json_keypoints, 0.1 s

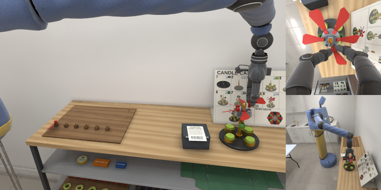R 859 -750 214, 2 -4 -100, 100 7 2, 25, tips 0 -13 176, 15 14 177, -15 54 178. Base. Camera -92 -703 638, 80 43 -41, 45 -89 -5
{"arm": {"points": [856.7, -745.1, 333.9, 836.7, -751.0, 213.6, 881.9, -748.0, 214.4], "thumb": [0.0, -13.4, 176.1], "index": [15.2, 14.3, 176.8], "middle": [-15.2, 54.4, 178.4]}, "base": [0.0, 0.0, 0.000]}

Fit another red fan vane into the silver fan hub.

{"arm": {"points": [857.5, -746.3, 330.0, 840.1, -751.2, 209.5, 882.0, -748.1, 210.7], "thumb": [0.0, -11.6, 175.6], "index": [15.2, 11.9, 176.0], "middle": [-15.2, 54.2, 178.0]}}
